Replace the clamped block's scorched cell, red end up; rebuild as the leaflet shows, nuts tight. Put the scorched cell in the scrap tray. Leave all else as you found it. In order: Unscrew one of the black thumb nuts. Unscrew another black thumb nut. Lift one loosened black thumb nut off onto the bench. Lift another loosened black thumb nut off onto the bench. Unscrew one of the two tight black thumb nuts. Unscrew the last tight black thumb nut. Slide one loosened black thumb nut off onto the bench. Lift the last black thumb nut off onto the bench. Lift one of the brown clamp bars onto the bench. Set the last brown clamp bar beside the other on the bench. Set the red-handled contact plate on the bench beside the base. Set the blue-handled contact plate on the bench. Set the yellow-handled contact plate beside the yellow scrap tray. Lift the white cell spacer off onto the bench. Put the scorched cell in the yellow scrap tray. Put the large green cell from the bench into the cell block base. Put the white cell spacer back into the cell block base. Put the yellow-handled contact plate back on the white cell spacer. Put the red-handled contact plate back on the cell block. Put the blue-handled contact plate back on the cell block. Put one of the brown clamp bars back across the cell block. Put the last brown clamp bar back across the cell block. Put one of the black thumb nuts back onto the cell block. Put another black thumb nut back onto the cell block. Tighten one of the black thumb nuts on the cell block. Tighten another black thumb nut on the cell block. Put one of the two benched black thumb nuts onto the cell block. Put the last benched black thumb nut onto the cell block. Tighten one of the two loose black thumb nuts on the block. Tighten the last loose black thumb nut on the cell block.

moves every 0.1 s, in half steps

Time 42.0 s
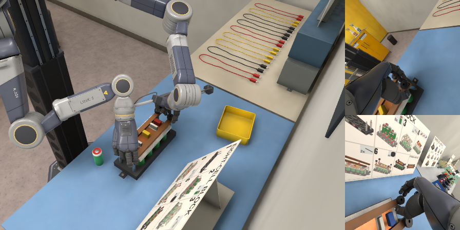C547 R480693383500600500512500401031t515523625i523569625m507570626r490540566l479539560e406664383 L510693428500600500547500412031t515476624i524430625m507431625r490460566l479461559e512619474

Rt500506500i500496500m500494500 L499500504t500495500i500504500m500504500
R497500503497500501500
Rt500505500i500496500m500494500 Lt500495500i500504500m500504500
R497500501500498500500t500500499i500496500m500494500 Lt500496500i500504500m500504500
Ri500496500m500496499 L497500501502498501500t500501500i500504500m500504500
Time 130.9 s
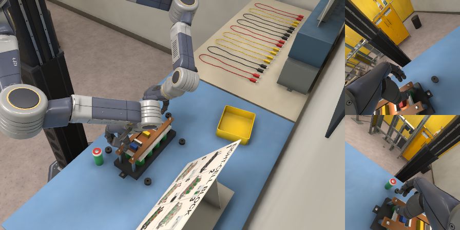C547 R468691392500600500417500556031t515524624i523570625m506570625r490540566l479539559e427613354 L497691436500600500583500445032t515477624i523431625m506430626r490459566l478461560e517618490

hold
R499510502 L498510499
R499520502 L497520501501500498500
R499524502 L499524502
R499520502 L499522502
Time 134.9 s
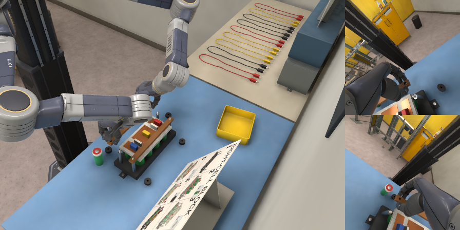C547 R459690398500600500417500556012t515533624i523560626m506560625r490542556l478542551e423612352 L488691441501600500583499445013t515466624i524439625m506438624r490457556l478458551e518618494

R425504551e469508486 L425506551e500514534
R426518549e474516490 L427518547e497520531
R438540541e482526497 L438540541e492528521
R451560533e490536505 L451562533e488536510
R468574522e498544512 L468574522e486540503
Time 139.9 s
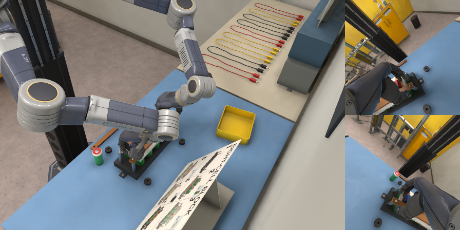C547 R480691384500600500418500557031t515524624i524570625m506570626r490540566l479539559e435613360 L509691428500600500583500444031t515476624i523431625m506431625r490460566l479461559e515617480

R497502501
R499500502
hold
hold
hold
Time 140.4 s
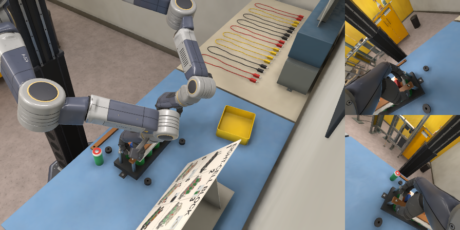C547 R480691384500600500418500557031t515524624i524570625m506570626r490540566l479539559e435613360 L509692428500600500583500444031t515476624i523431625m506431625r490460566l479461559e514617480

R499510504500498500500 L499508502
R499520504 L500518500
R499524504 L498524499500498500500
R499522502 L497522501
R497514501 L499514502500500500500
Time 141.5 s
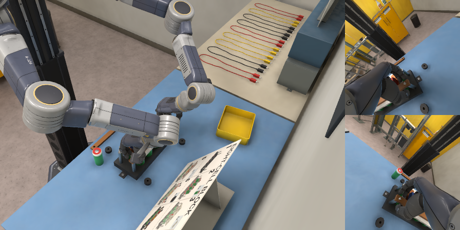C547 R480697384500600500417500556026t515526624i524568625m506567625r490540566l479539559e436617362 L510697427500600500583500445026t515474624i523433626m506432625r490460566l479461559e513620478

Rt500504500i500496500m500495500 Li500505500m500505500
R496498500t500504500i500496500m500496500 Lt500495500i500505500m500505500
Ri500496500m500496500 Li500505500m500505500
Rt500504500i500496500m500495500 Lt500496500i500506500m500505500
Rt500504500i500496500m500495500 Lt500499500i500501500m501500500
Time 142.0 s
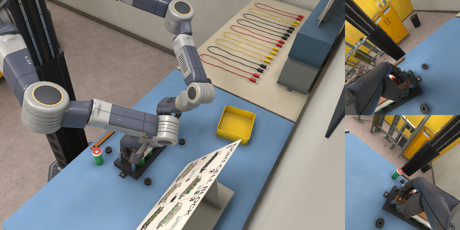C547 R480697384500600500417500556016t515530624i524562625m506561626r490540566l479539559e436617361 L509697427500600500583500445016t515469625i524439626m506438626r490460566l479461559e513620478

Rt500499500i500496500m500501500 Lt501492497i499504498m500503498r500500499
Ri500495500 Lt502483495i499508497m500506497r500500497l500500497
R498498499t501506499i500499500m500496499 L499498502t502478492i498511496m499510496
R497492501t501516496i499496498m500492497r500500498l500500498 L497492503r500500497l501500497
R497484501t502523493i498493497m499489496r500500497l501500497 L497482503i498512496m499510496r500500497l501499498
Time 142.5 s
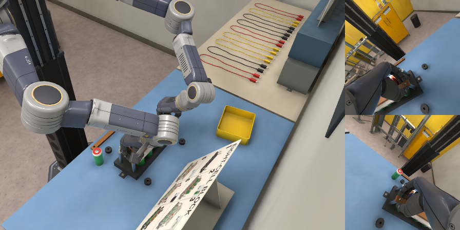C547 R480696384500600500417500556013t515531624i524560625m507560625r490540565l478539558e436617361 L509696427500600500583500445013t515467624i523439625m506439625r490460562l479461556e513620478

R497476501t502522492i498490496m499489495e501484496 L499474502l501499498
R496470505t503522492m499488495r500500497l501501497e498480495 L496470505r500500497l500500498
R487468517r500500497e491484490 L487468519l500500498
R476468536l500500498e488486487 L476470536r500499497l500500498e518484539
R462478561r500500497l500500498e484492486 L463480559e519490563
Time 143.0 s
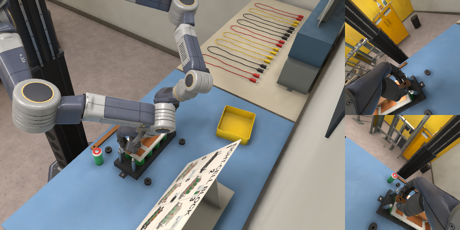C547 R476689389500600500417500556012t515532624i524560625m506560626r490540560l479540555e433612358 L506689433500600500583500445013t515467624i524439625m506439625r491459558l479460553e516616485

R452490578e485498488 L450492577l500499498e517498581
R445504584r500501497l500501498e488508493 L444504586r499499498e510506581
R446516582e494516500 L446516582e504512576
R454540571e501530509 L454540572e497522561
R464564557r499501499l500501499e505540515 L461562558
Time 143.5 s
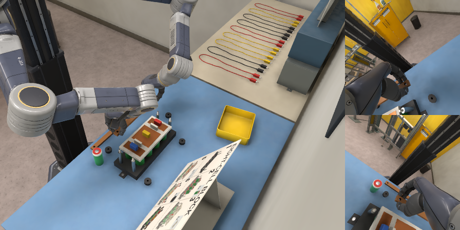C547 R463695410500600499417500556012t515532624i524560625m506560626r490541557l478541552e431615357 L493695454500600499583499445013t515467624i524439625m506439625r490458556l478459551e519619506

R473582539e509550522 L473580539
R483586523e506552524 L485588524
R491574512t502521493r500502499l500500499e505542521 L491576512
R494556504 L494554504
R497532501 L497530503
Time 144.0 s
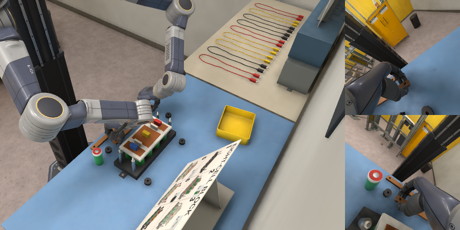C547 R460714415500600500417500556012t515532624i524560625m506560626r490543556l478542551e432627362 L490714459500600500583500445013t515467624i524439625m506439625r490458556l478459551e515629508

L497512501
hold
R498500499
hold
hold
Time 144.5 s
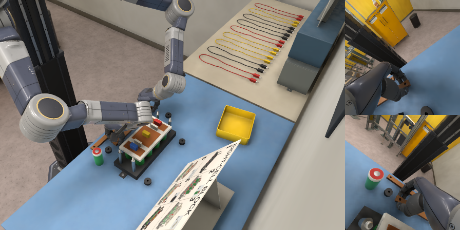C547 R460715415500600500417500556012t515532624i524560625m506560626r490543556l478541551e432628363 L490715459500600500583500445013t515467624i524439625m506439625r490458556l478459551e515630508

R499512502 L500512500500502500500
R499522502 L499522502
R497518501 L499518502
R497508501 L499508502
hold
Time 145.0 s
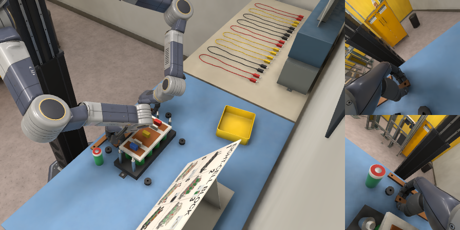C547 R461718415500600500417500556012t515532624i524560625m506560625r490543556l478541551e432630364 L490718459500600500583500444013t515467624i524440625m506439625r490458556l478459551e514632507

hold
Rt501511497i499495499m500494498 Lt501489497i499506498m500505498r500499500
Rt500501500i500500501m500499500 Lt500499500i500499500m500499500r500500499
R497504501500500500500t500498500i500501500m500502500 Lt500501500i500498500m500498500r500501500
Rt500497500i500503500m500503500 L498504499t500503500i500497500m500497500r500501500
Rt500497500i500505500m500504500 Lt500504500i500497500m500497500
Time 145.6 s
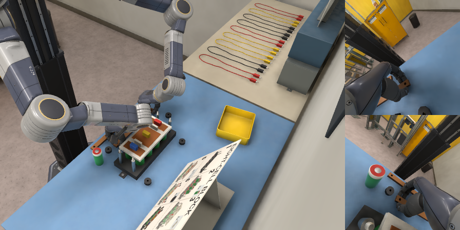C547 R460718415500600500417500556016t515530624i523561625m506562625r490543556l478541551e432630364 L490718459500600500583500444017t515468624i524437625m506436625r490459556l478459551e514632507

Rt500492500i500509500m500509500r500499502l500499501 Lt500509500i500491500m500493500r500500502l500501501
R498504499t500486500i500516500m500516500r500500504l501497503 Lt500515500i500486500m500490500r500501504l501503503
Rt500484500i500516500m500516500r500499504l501498505 Lt500516500i500485500m500490500r500501507l500501505
Rt500487500i500514500m499512500r500498506 Lt500514500i500488500m500493500l500501504
Rt500491500m499507500r500498505 Lt500509500i500492500m500495500
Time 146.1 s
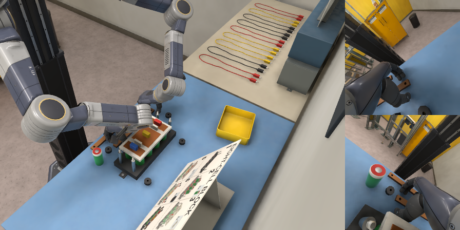C547 R461718415500600500417500556048t515515624i523578625m506579625r490541562l478539556e432630364 L490719459500600500583500444046t515485624i523423625m506425625r490460563l478461556e514632507

Rt500496500r500500503l500500502 Lr500500502l501500502
Rt500503500i501498500m500498500r500500503l500500504 Lt500494500i500500501m500501500r500500502l501500503
R497498501t500505500i500496500 L497496501t500486499i500505500m500505499r500499500l501499501
R497488501t500506500m501496500r500499502 L497486501t501480498i500508500m500508499r500500497l500499498
R497474501i500496500m501496500 L499472502i500507499m500506499r500500497l501500497
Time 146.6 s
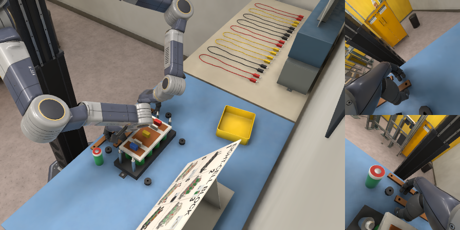C547 R461717415500600500417500556044t515518624i523576625m506577625r490540566l478539560e432630364 L490717459500600500583500444029t516472623i523427625m506430624r490460563l479460557e514631507

R497462501t500504500i500498500m500499500r500500499l501500499e500476489 L500458500t500506501i500500501m500497501r500500502l500500502
R498450499t500501500m500498500r500500499l501500500e501468485 L500442496t499511502l500500502
R501434496t500503500i500499500e498462482 L499424491l500500503e517460500
R508420490t500499500r500500501e499458480 L502410477e518454487
R515410482t500504499i500498500m500499500r499500500e498452482 L507404458r500500501e515456471
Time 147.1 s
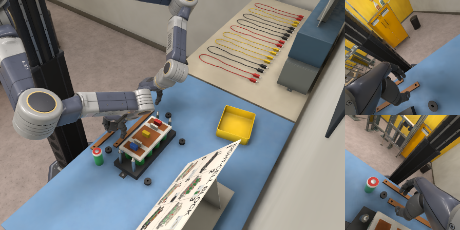C547 R462699413501600500417501556039t515520624i524574625m506574625r490540566l479539560e431620359 L491697455500600499583500444040t515480624i523425626m506426625r490460566l479461559e517622508

R526416469t500499500i500500501r500500501e500454487 L514420435e510468444
R543436452m500500501e508464496 L520450411e502480415
R556462442i500501500e515478506 L521476399e492490401
R556486442e522490515 L522492401
R548502452e523502519 L517502419
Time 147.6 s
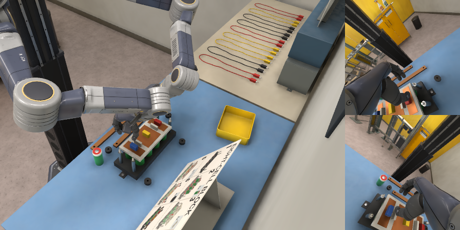C547 R475687399500600500417500556039t515520624i524574625m506574626r490540566l479539560e434612358 L497687430499600500583501444040t515480624i523425626m506426625r490460566l479461559e517616487

R534508466e519506518 L510508444
R518510481e513502511 L506510468
R507506492e508502507 L502506488
hold
L499500502
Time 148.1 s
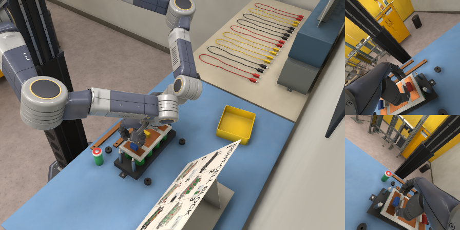C547 R479689395500600500417500556039t515520624i524574625m506574626r490540566l479539560e437613361 L498689424500600500583500444040t515480624i523425626m506426625r490460566l479461559e514617478

hold
R497500501 L497500501
hold
R497506501 L497506501
R497518503 L497520501501500498500
R497528503 L499528502
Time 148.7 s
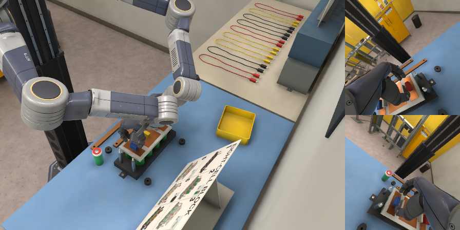C547 R479691396500600500417500556039t515520624i524574625m506574626r490540566l479539560e437614361 L498691424500600500583500444040t515480624i523425626m506426625r490460566l479461559e513618477

R497530501 L499530502
R497524501 L497524501
R499512502 L497512501
R499504502 L499504502
hold
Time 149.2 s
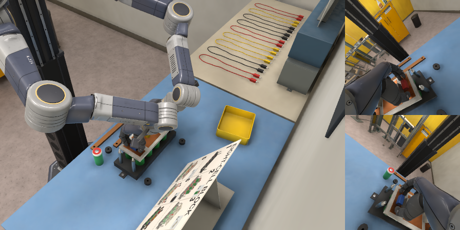C547 R479696395500600500417500556039t515520624i524574625m506574626r490540566l479539560e437617363 L498697424500600500583500444040t515480624i523425626m506426625r490460566l479461559e512621476

hold
R497498501
hold
Rt500504500i500496500m500495500 Lt500495500i500507499m500504500
R496498500
Rt500504500i500496500m500494499 Li500506499m500504500
Rt500503500i500496500m500494499 Lt500496500i500504500m500504500
